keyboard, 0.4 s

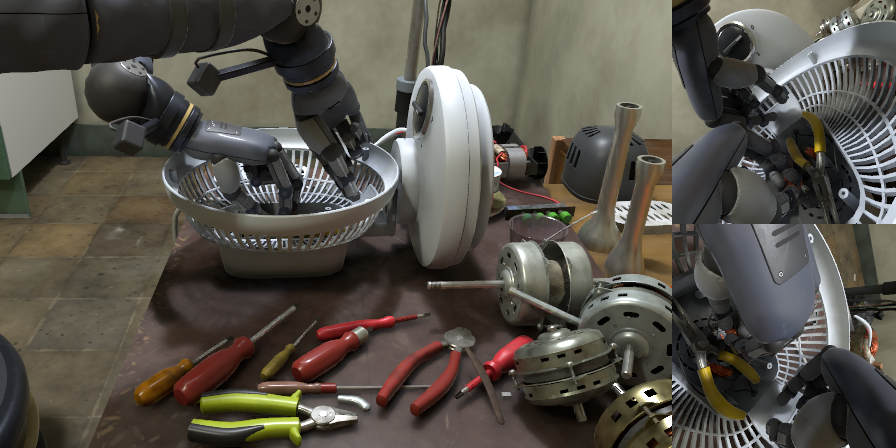R 21 301 683, 47 83 -29, -10 37 92, 6, tips 15 32 124, 15 62 125, 7 44 75, -10 40 66, -22 39 60. L -70 347 703, 32 95 4, -94 33 -8, 3, tips 17 -40 122, 24 -57 124, 6 -59 123, -10 -41 61, -21 -41 55. Camera 396, 1 45 89, 100 -2 0

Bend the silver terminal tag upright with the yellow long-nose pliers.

R> a12 f3 s8 i1 e8 j7
